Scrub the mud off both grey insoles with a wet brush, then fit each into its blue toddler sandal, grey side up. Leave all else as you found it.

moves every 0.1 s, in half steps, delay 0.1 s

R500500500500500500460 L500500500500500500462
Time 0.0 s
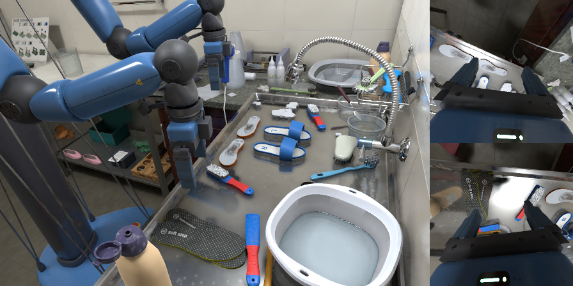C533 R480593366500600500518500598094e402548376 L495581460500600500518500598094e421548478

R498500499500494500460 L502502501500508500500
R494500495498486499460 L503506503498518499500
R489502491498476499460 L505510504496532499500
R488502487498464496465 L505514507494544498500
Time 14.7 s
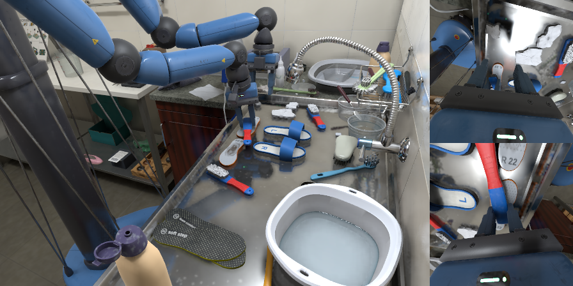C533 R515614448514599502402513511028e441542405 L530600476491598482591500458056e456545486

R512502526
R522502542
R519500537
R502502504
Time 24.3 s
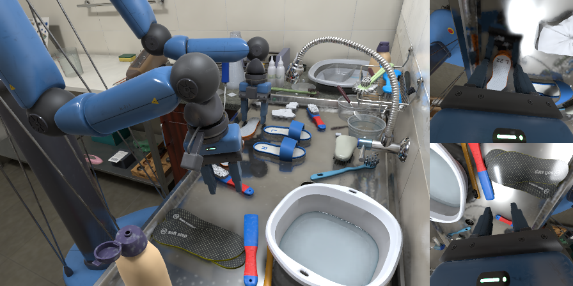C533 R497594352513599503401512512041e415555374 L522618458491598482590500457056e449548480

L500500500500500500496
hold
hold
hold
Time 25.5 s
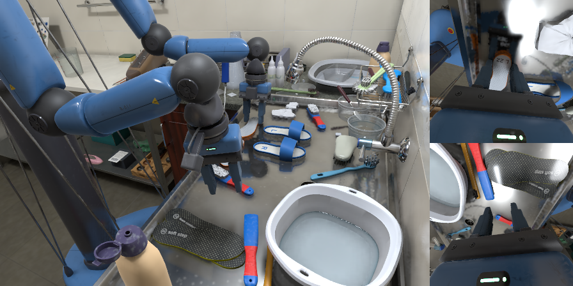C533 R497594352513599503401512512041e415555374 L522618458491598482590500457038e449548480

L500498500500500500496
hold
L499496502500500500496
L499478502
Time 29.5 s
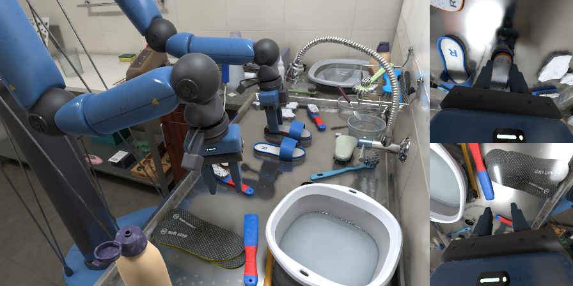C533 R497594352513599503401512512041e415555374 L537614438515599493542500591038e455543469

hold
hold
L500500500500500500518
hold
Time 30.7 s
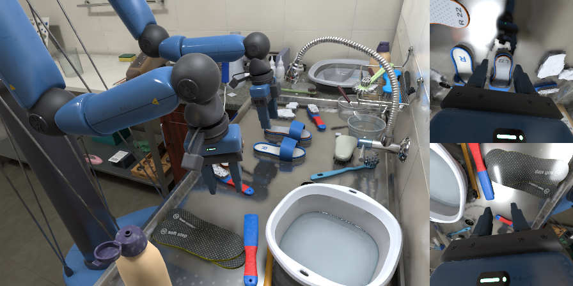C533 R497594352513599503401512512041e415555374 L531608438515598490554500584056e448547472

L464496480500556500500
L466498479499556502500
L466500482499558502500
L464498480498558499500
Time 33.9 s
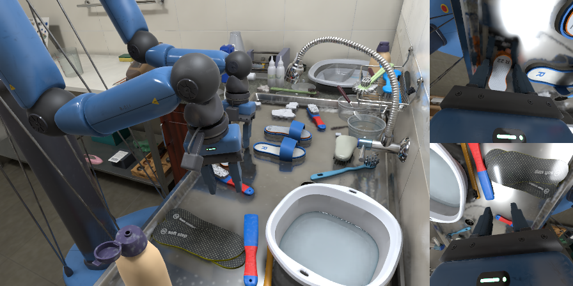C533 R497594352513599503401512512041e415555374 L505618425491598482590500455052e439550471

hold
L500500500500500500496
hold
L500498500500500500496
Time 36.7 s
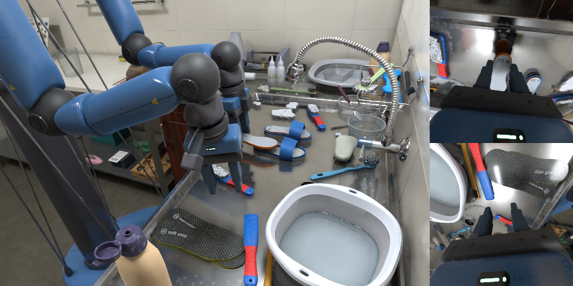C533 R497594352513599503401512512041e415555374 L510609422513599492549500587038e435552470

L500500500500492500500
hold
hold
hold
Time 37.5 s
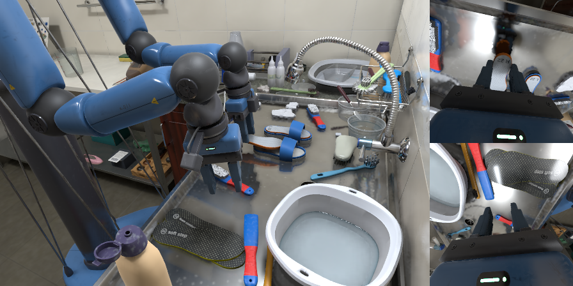C533 R496594352513599503401512512041e415555374 L513610421512599494544500590038e439550468

L542502481502500504500
L534504484
L526506488
L518506491
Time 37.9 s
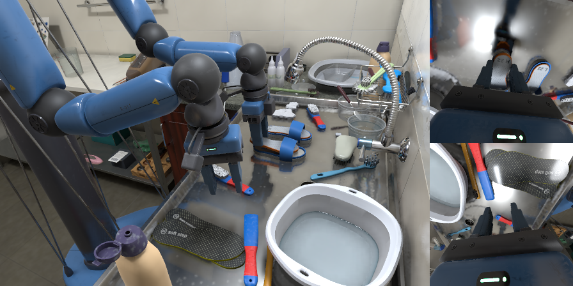C533 R497594352513599503401512512041e415555374 L523611416509600495544500590038e449544462

L514504493
L512502495
L508506496498500496500
L504510498496500492500
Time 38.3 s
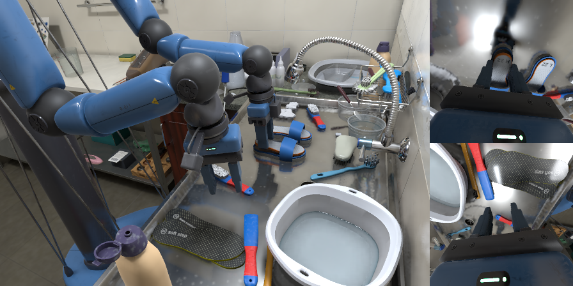C533 R497594352513599503401512512041e415555374 L526612415509599495545500590038e453541459

L500510500496500489500
L499508502496500489500
L500504500
L498502499498500499500
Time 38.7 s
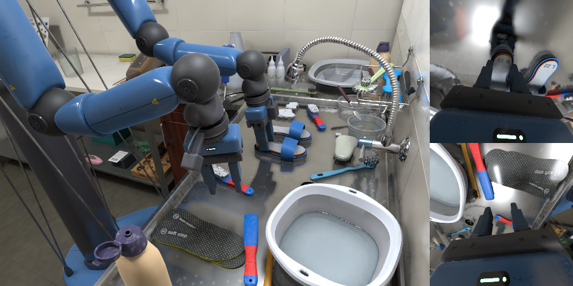C533 R497594352513599503401512512041e415555374 L526614415517598492544499590038e450544461

hold
hold
L499500502500500500518
hold
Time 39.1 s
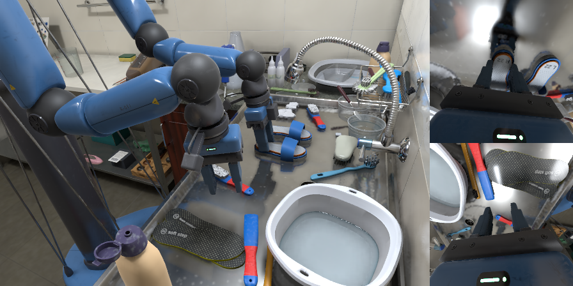C533 R497594352513599503401512512041e415555374 L526614415517598492544500590038e449544461

hold
hold
hold
hold
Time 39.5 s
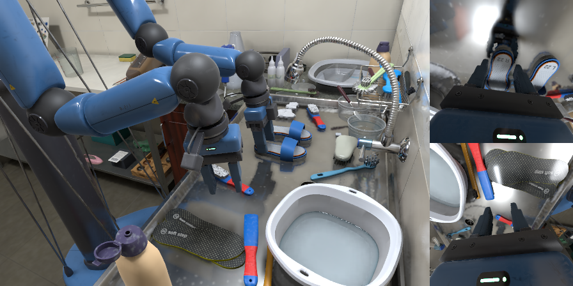C533 R497594352513599503401512512041e415555374 L526614415517598492544500590056e449544462

L500496500
L492486504
L479472509
L463460519
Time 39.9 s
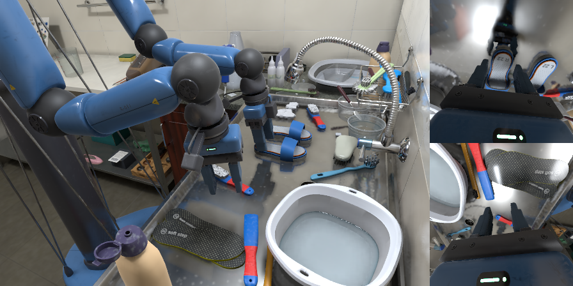C533 R497594352513599503401512512041e415555374 L526613415517598492544500590056e448545462

L451450524
L440450528
L435452531
L436456532
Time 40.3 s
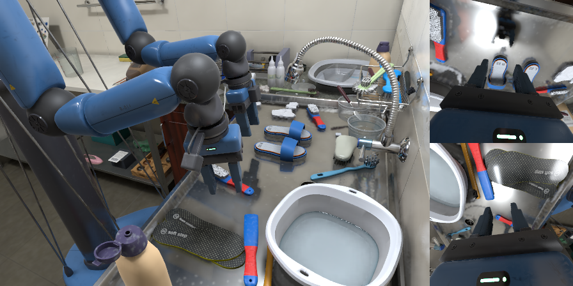C533 R497594352513599503401512512041e415555374 L516603420517598492544500590056e438550468

L443462528
L456470521
L470480514
L486490507
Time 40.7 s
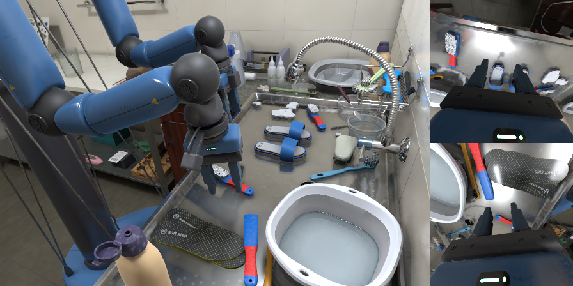C533 R497594352513599503401512512041e415555374 L503593426517598492544500590056e428554474

L496498502
hold
hold
hold
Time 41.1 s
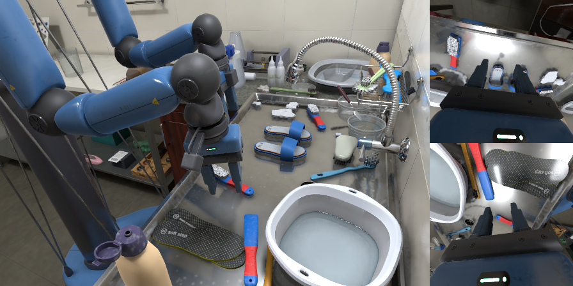C533 R497594352513599503401512512041e415555374 L501593427517598492544500590056e427554475

hold
hold
hold
hold
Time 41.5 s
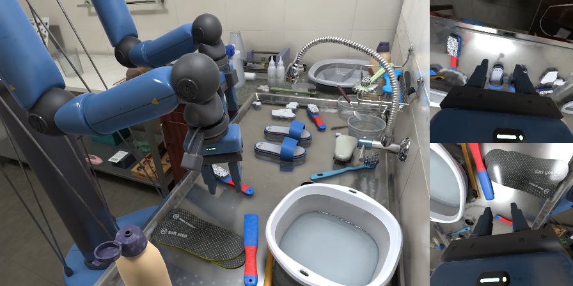C533 R497594352513599503401512512041e415555374 L501593427517598492544500590056e427554475

hold
hold
hold
hold
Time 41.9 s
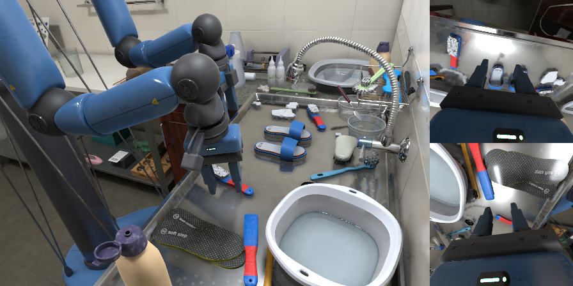C533 R497594352513599503401512512041e415555374 L501593427517598492544500590056e427554475

hold
hold
hold
hold
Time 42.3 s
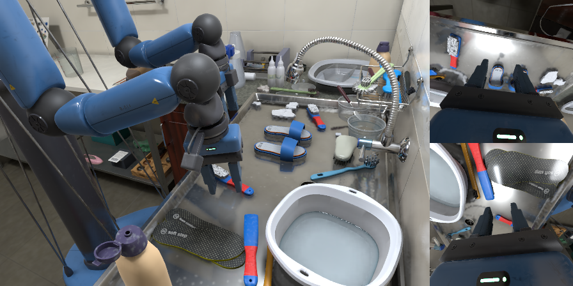C533 R497594352513599503401512512041e415555374 L501593427517598492544500590056e427554475

done
